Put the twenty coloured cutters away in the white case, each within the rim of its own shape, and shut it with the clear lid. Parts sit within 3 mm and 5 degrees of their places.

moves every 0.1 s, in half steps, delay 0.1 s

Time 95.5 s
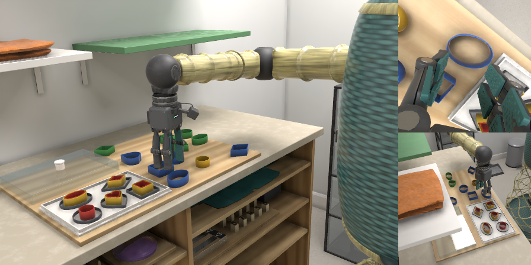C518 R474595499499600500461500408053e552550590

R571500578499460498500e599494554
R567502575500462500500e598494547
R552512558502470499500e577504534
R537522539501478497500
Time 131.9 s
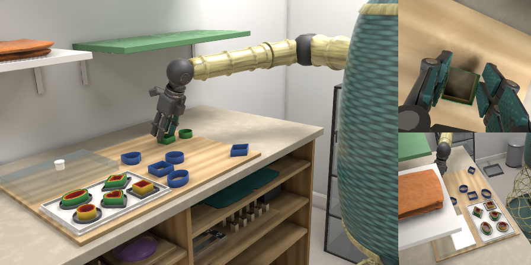C518 R461602578468591525561500579045e591542608

R500448487e496480500
R496452463e483480498
R496470437500502500500e468488492
R493486415500504500500e455492488
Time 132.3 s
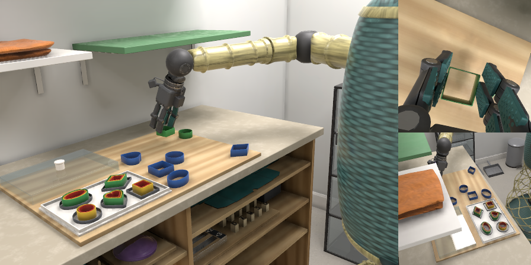C518 R461593575468591525561500579045e589539608

R494500404e446498484
R492502400500502500500e442500481
R494500399500502500500e439500478
R493500397500502500500e437500475
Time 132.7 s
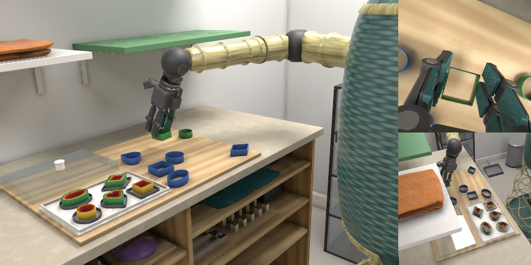C518 R459591556468591526563500577045e579538604

R493498397500502500500e433500472
R494500399500502500500e431500469
R492500400500502500500e432500466
R492500400499502498500e430500463
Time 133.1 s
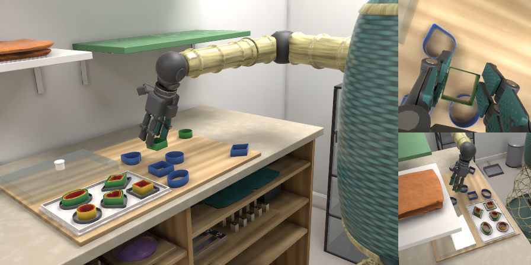C518 R458591534469591527565500576045e565538598

R494500399499502498500e430504458
R494500399500502500500e432502457
R492500400498504501500e429500452
R492498400e428500446
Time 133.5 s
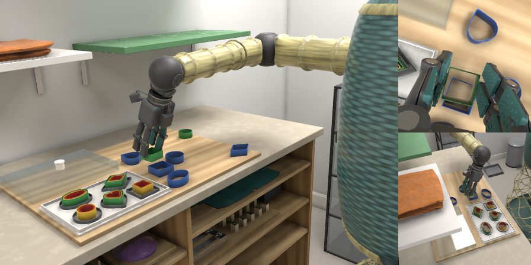C518 R456592512470591527566500575045e550538589

R494500399500502500500e427502444
R495500401500502500500e431504439
R494504412e441504445
R495510435e455508458
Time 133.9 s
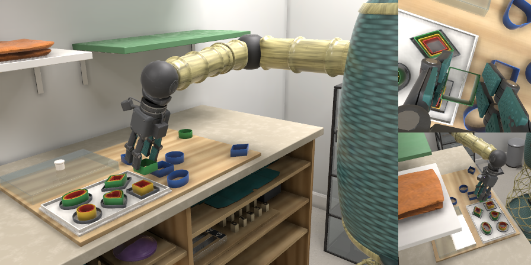C518 R454591491470591528568500574045e535538577

R499512460e473508471
R500506484e488506490
hold
R498498501500502500500
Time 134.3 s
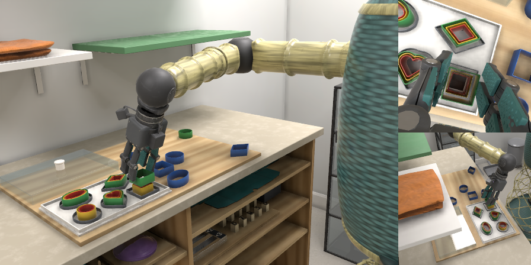C518 R454594481470591528568500574045e528540571

hold
R500500500
R500502500
R500504500
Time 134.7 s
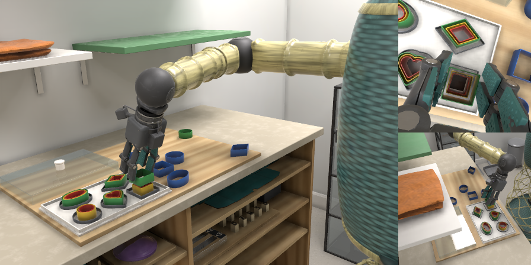C518 R454593481470591528568500573045e528540570

R499510498500502500500
R501516497
R501520497e500516500
R500524500e500518500
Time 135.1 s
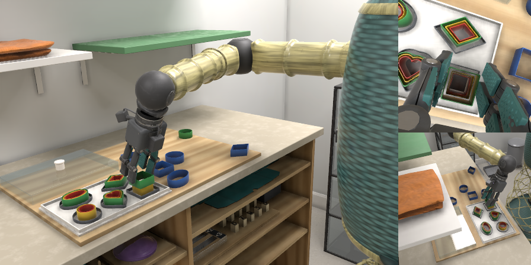C518 R454596481471591528569500572045e528540570

R500524500e502516499
R500518500
R499508498
hold
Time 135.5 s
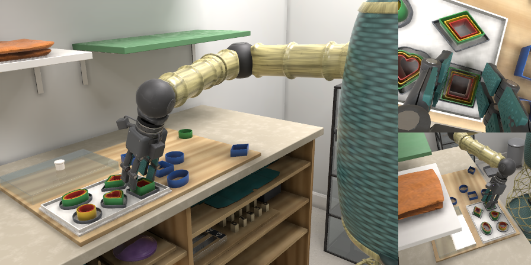C518 R453600481471591528569500572045e528543570

hold
hold
R500500500500500500516
hold
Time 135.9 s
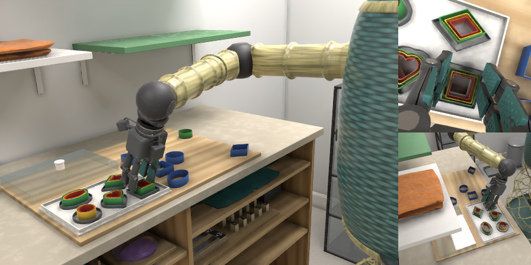C518 R453601481471591528569500572045e528544570

hold
hold
R499488498
R500466500e502486504
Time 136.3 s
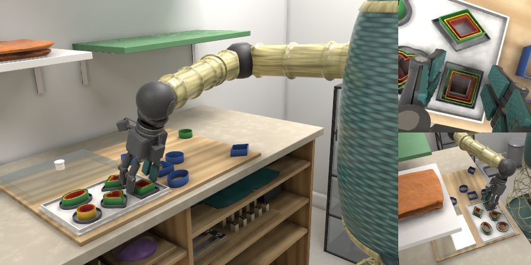C518 R453601481471591528569500572061e528544570

R504456512
R507468535
R512484561500502500500e542490545
R519494585e561498558
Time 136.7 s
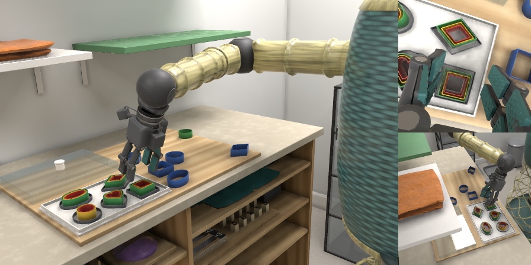C518 R454594484471591528569500572061e530539572

R522498600e573500565
R521496602e577494563
R522502600e580500560
R520502601500502500500
